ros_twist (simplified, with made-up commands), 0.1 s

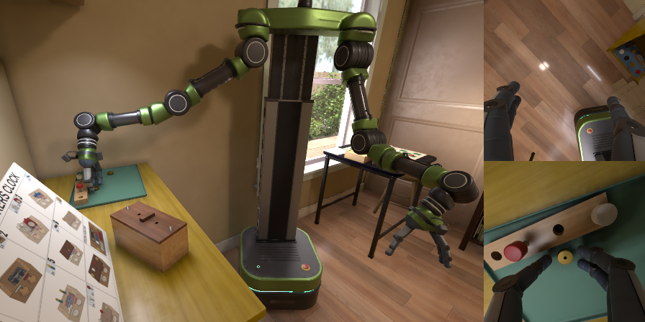R 342 -827 848, -2 0 -100, -96 -26 2, 37, tips 0 -28 146, 12 26 146, -12 27 147. L 613 281 767, 22 -6 -97, -25 -97 0, 126, tips 0 75 145, 12 -74 147, -12 -74 147. Base. Camera 1159 -273 1258, -94 2 -34, 1 100 3

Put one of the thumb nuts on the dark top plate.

right_twist: {linear: {x: 0.004, y: 0.001, z: -0.008}, angular: {x: 0.00, y: 0.00, z: 0.00}}
right_gripper: {position: 0.037}
right_thumb: {thumb_x: 0.000, thumb_y: 0.000, thumb_z: 0.000}
right_index: {index_x: 0.000, index_y: 0.000, index_z: 0.000}
right_middle: {middle_x: 0.000, middle_y: 0.000, middle_z: 0.000}
left_twist: {linear: {x: 0.000, y: 0.000, z: 0.000}, angular: {x: 0.00, y: 0.00, z: 0.00}}
left_gripper: {position: 0.126}
left_thumb: {thumb_x: 0.000, thumb_y: 0.000, thumb_z: 0.000}
left_index: {index_x: 0.000, index_y: 0.000, index_z: 0.000}
left_middle: {middle_x: 0.000, middle_y: 0.000, middle_z: 0.000}
cmd_vel: {linear: {x: 0.000, y: 0.000}, angular: {z: 0.00}}
